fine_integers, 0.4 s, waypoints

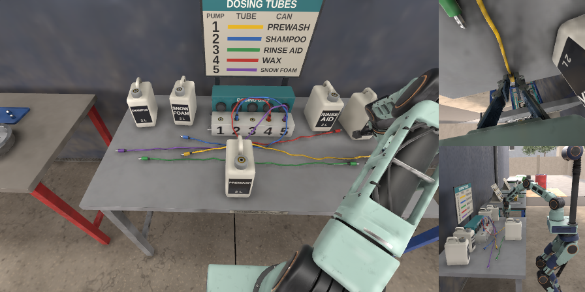R 540 -521 813, 4 -58 -81, 100 5 1, 13. Base. Camera -1 136 1451, 66 2 -75, 3 -100 0
53973,-52136,81266,18173,18966,-5698,1341,0,0,0

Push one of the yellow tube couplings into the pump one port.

53513,-42362,94670,20665,19009,-4387,0,-1,-2,1
